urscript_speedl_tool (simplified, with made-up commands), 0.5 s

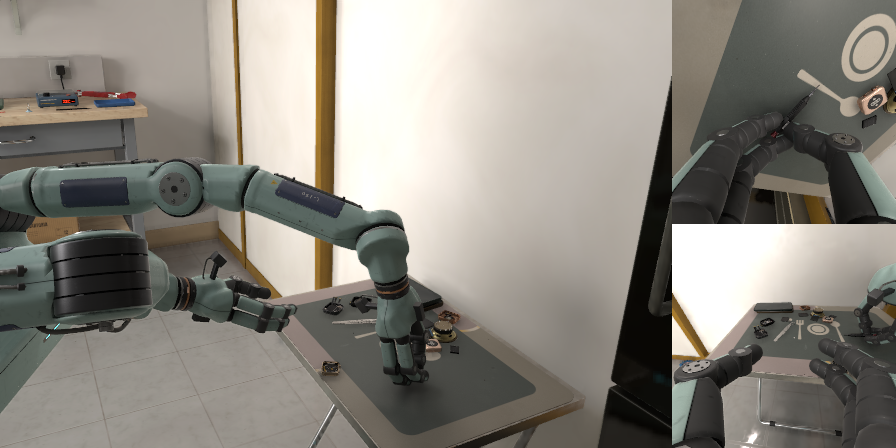R -119 554 1067, 77 35 53, 54 8 -84, 68, tips 0 -40 177, 15 54 178, -15 46 178. L 156 638 957, 27 96 4, 46 -17 87, 0, tips 0 10 176, 15 -10 178, -15 2 174. Camera 668, 1 34 94, 100 -2 0

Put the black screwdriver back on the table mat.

right: speedl(in_tool([0.000, 0.000, 0.000, 0.00, 0.00, 0.00]), a=5)
right: rq_move(141)
right: set_thumb([0.000, 0.000, 0.000])
right: set_index([0.000, 0.000, 0.000])
right: set_middle([0.000, 0.000, 0.000])
left: speedl(in_tool([0.001, -0.002, 0.008, -0.01, 0.01, -0.02]), a=5)
left: rq_move(255)
left: set_thumb([0.000, 0.000, 0.000])
left: set_index([0.000, 0.000, 0.000])
left: set_middle([0.000, 0.000, 0.000])
